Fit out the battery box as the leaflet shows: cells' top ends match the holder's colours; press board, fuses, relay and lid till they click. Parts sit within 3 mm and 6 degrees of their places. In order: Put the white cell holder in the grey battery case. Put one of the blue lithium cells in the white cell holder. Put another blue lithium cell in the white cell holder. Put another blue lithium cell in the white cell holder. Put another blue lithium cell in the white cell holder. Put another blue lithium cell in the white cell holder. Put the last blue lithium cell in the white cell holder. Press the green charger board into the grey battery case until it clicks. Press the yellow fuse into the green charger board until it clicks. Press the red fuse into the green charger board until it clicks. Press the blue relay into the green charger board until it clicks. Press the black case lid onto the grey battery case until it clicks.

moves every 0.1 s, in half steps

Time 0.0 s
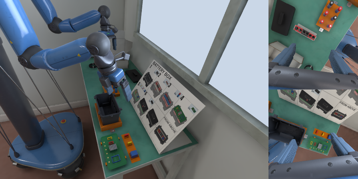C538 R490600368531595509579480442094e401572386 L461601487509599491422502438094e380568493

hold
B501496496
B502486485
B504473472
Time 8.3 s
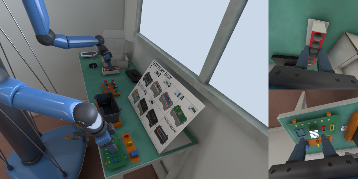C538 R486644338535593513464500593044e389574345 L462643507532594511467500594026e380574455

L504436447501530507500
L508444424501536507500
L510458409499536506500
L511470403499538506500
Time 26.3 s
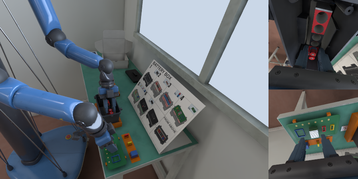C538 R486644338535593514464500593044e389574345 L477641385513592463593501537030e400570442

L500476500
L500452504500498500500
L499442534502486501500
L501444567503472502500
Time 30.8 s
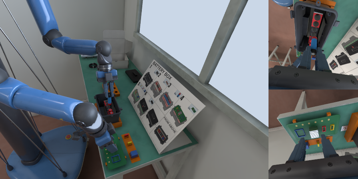C538 R486644338535593514464500593044e389574345 L476623391515592464593500537017e394572446

L497530485
L499516497
hold
hold
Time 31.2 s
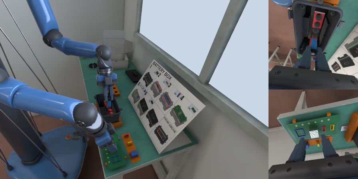C538 R486644338535593514464500593044e389574345 L475626390514592464593500537017e395572445

L500500500
hold
L500508500
L500516500
L500522500498500499500
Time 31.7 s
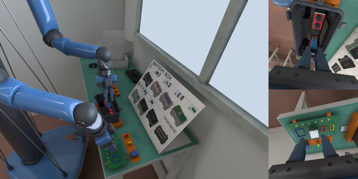C538 R486644338535593514464500593044e389574345 L476629389514592464593500537017e395572445

L500528500
L500542500
L500552500
L500544500
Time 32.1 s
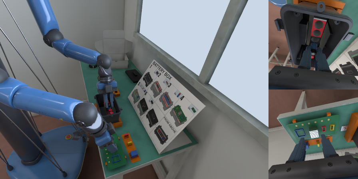C538 R486644338535593514464500593044e389574345 L476639390514592464593500537017e396572445

L500528500500500500513
L500512500
hold
L497500501
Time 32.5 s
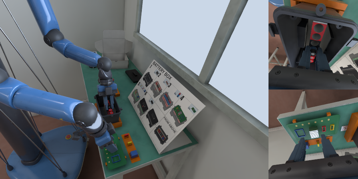C538 R486644338535593514464500593044e389574345 L476641389514592463593500537027e396571444

hold
L500500500
hold
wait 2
L500476500
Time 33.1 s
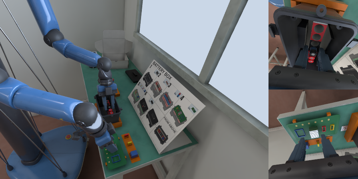C538 R486644338535593514464500593044e389574345 L476641389514592464593500537030e396571445

L499454506500498500500
L492450539502486501500
L484456576503472502500
L479472598502466504500
